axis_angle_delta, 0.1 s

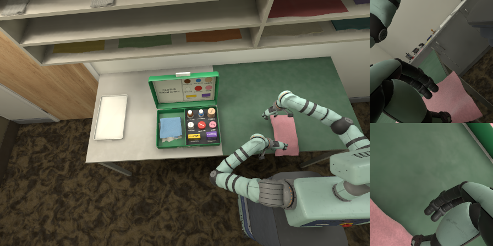R 538 66 62, 1 -38 -92, -1 92 -38, 32, tips 12 17 104, 18 62 105, 3 62 105. L 332 59 58, 1 -38 -92, -1 92 -38, 31, tips 12 -17 104, 18 -61 105, 3 -61 105. Base. Camera 37 540 1209, 40 5 -92, -3 -100 -7

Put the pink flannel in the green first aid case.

right position: 0.0 -0.4 1.7; rotation: 1.00 0.06 0.00 4.2; gripper: 3.6; thumb: 0.0 -0.3 0.0; index: 0.0 0.3 0.0; middle: 0.0 0.1 0.0
left position: 0.3 0.1 1.5; rotation: 1.00 0.07 0.00 4.5; gripper: 3.5; thumb: 0.0 0.2 0.0; index: 0.0 -0.2 0.0; middle: 0.0 -0.2 0.0
base: 0.0 0.0 0.0
